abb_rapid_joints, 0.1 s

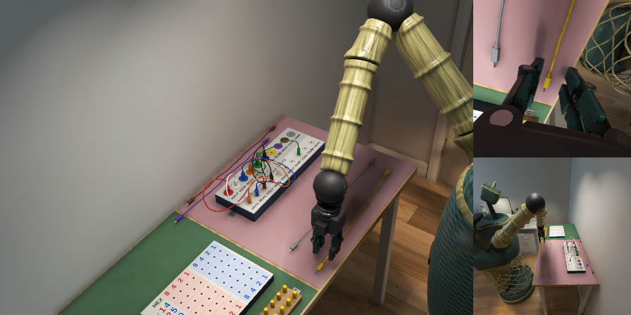R joints 137 19 47 135 -67 -43 9, 472 2 61, 0 5 -100, -98 18 0, 36. Torso joints 521. Base. Camera 189 974 1270, 37 -67 -65, -90 -42 -9
MoveAbsJ [136.9,18.9,47.0,134.7,-67.1,-43.0,9.3], vmax, fine, tool0;
g_MoveTo 36.0;
Set_torso [521.1];
Set_base [0.0,0.0,0.0];

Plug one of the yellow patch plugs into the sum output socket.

MoveAbsJ [135.3,18.2,45.7,134.9,-70.0,-40.5,9.6], vmax, fine, tool0;
